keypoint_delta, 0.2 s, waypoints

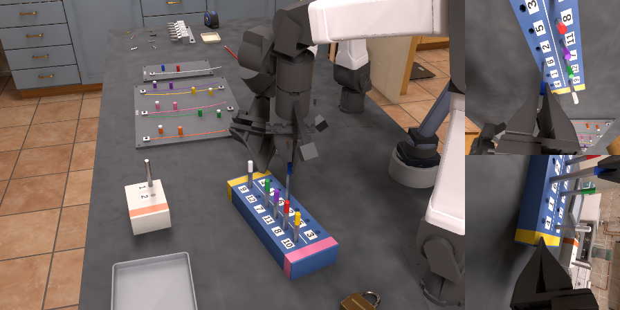R 50 507 707, -36 53 -77, -23 -85 -48, 0. L 90 439 614, 2 99 16, -100 0 8, 8. Camera 555, -1 56 83, 100 2 0

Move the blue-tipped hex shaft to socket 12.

R500500500 L500491500508499499492499500
